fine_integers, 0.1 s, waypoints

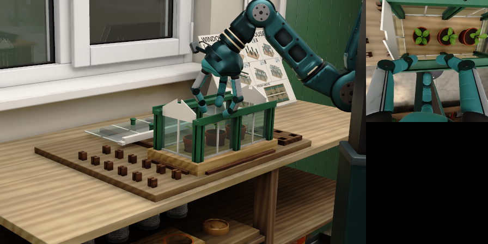R 140 362 1068, 22 8 -97, 32 -95 -1, 44, tips 0 -30 153, 26 15 152, -27 15 152. Base. Camera -1211 400 1380, 97 3 -25, 4 -100 3
14043,36240,106775,-30311,-5027,-3620,4413,0,-3046,15287,2594,1498,15213,-2658,1535,15241,0,0,0

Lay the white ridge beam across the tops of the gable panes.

15029,36887,108177,-30360,-5129,-3477,4382,0,-3043,15294,2515,1459,15200,-2664,1553,15248,-10,0,0
